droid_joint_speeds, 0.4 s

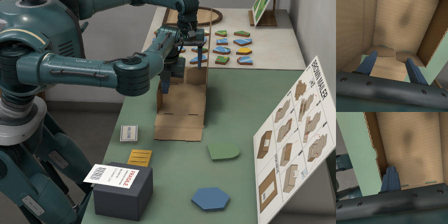R joints 90 13 -90 94 97 -75 -9, 400 72 59, -9 27 -96, 100 1 -9, 0. L joints 90 50 -85 103 90 -94 -37, 462 229 82, 2 0 -100, -100 -1 -2, 68. Torso joints 337. Base. Camera 564 -1488 814, -9 88 -47, 100 9 -1

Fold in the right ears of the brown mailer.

[0.17, 0.35, 0.17, 0.16, 0.06, -0.01, -0.19, 1.00, 0.00, 0.00, 0.00, 0.00, 0.00, 0.00, 0.00, 0.37, -0.003, 0.000, 0.000, 0.000]
